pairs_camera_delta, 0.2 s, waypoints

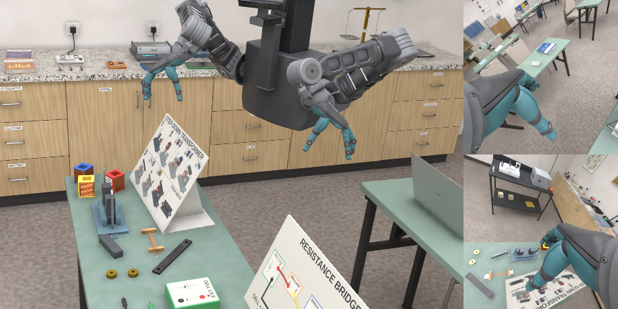R -210 -177 1671, 0 95 30, -97 -7 22, 92, tips 15 -7 124, 21 99 126, 4 101 125, -12 101 122. L 259 -9 1485, -17 93 31, -98 -18 0, 96, tips 15 12 123, 21 -106 124, 4 -106 125, -13 -107 122. Base. Camera 1024, 8 -91 -42

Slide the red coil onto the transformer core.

R: position x=-45 y=+42 z=+76 rotation rx=+2.3 ry=-11.9 rz=-4.6 grip=-8 thumb thumb_x=+0 thumb_y=+5 thumb_z=+0 index index_x=+0 index_y=-3 index_z=+0 middle middle_x=+0 middle_y=-4 middle_z=+0 ring ring_x=+0 ring_y=-4 ring_z=+0 | L: position x=+0 y=+0 z=+0 rotation rx=+0.0 ry=+0.0 rz=-0.1 | base forward=+0 left=+0 turn_left=+0.0
